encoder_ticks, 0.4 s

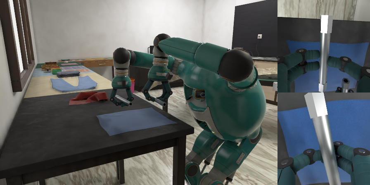R joints 126 44 -75 85 98 -95 -106, 545 -28 897, 3 -2 -100, -100 7 -3, 0, tips 0 -2 126, 12 1 129, -12 1 129. L joints 123 69 -62 119 -77 100 79, 455 142 951, 14 1 -99, 99 0 14, 10, tips 0 14 128, 12 -14 130, -12 -14 130. Torso joints 336. Base. Camera 829 861 1188, -38 -90 -24, -92 39 -2
3486,2548,1197,3020,3166,967,844,0,0,-2,126,12,1,129,-12,1,129,3447,2836,1342,3398,1167,3182,2951,10,0,14,128,12,-14,130,-12,-14,130,336,0,0,2048

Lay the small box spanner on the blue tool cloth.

3485,2455,1164,2858,3162,992,780,0,0,8,119,12,-9,123,-12,-8,123,3451,2836,1344,3397,1170,3185,2952,0,0,-1,118,12,-3,125,-12,-3,125,334,0,0,2048
